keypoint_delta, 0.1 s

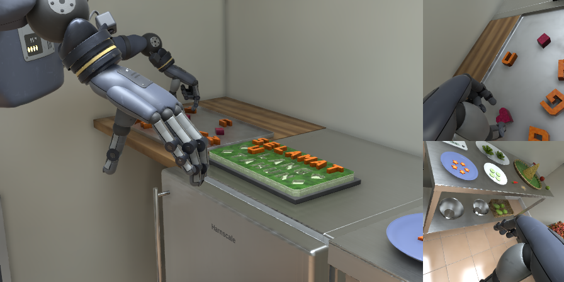R -76 259 714, 0 100 0, 98 0 -21, 96, tips 15 -12 123, 21 106 124, 4 106 125, -13 107 122, -28 104 102. L -89 464 1840, -1 100 -1, -100 -1 -3, 19, tips 15 -23 124, 15 -71 125, 6 -43 74, -10 -40 66, -21 -39 60. Base. Camera 510, 0 30 95, 100 2 0

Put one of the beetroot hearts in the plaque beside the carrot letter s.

R500500500 L500501499495499502504499502t500500500i500501500m500500500r500500500l500500500 B500500500
